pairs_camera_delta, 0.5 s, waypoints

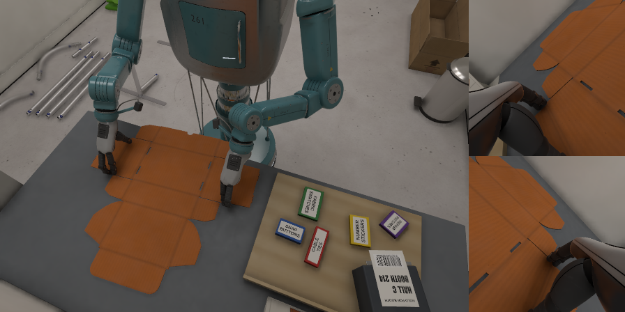R -367 0 863, 4 49 87, -27 84 -46, 96, tips 15 -12 123, 21 105 125, 4 107 125. L -8 86 799, 4 50 87, 28 -84 47, 96, tips 15 12 123, 21 -106 124, 5 -107 125. Base. Camera 1499, -3 -53 -85

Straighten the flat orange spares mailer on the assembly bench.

R: position x=+18 y=-20 z=+15 rotation rx=+1.1 ry=+2.0 rz=+2.8 thumb thumb_x=+0 thumb_y=+0 thumb_z=+0 index index_x=+0 index_y=+1 index_z=+0 middle middle_x=+0 middle_y=-4 middle_z=+1 | L: position x=+12 y=-1 z=+2 rotation rx=+1.1 ry=+2.0 rz=+2.8 thumb thumb_x=+0 thumb_y=+0 thumb_z=+0 index index_x=+0 index_y=+0 index_z=+0 middle middle_x=-2 middle_y=+4 middle_z=+1
